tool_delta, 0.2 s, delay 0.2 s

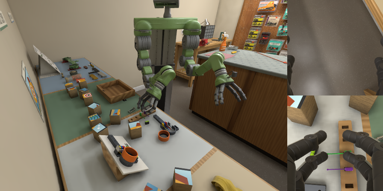R -5 476 666, -57 71 -42, -59 1 81, 22, tips 18 -19 147, 18 19 147, -18 20 147, -18 -20 146. L 474 409 649, 19 71 -68, -96 0 -27, 126, tips 18 74 147, 18 -74 147, -18 -74 147, -18 74 147. Base. Camera 1430, 0 50 87, 100 0 0

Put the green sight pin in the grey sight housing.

R489525527500500499501t500500500i500500500m500500500r500500500 L500500500500500500500 B500500500
